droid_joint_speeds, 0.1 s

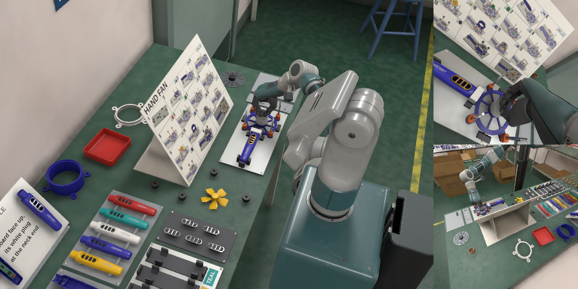R joints -13 53 44 56 76 -69 -58, 318 -695 811, -1 0 -100, 100 0 -1, 0, tips 16 41 122, 23 52 123, 6 53 123, -10 40 59, -21 39 54. Torso joints 711. Base. Camera 80 574 1963, 21 -66 -72, -94 -35 5

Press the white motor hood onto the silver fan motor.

[-0.05, 0.00, 0.04, 0.09, -0.01, -0.03, 0.07, 0.92, -0.002, -0.037, 0.010, 0.004, 0.019, 0.003, 0.001, 0.020, 0.005, 0.000, 0.000, 0.000, -0.004, 0.009, 0.002, 0.001, 0.000, 0.000, 0.00]
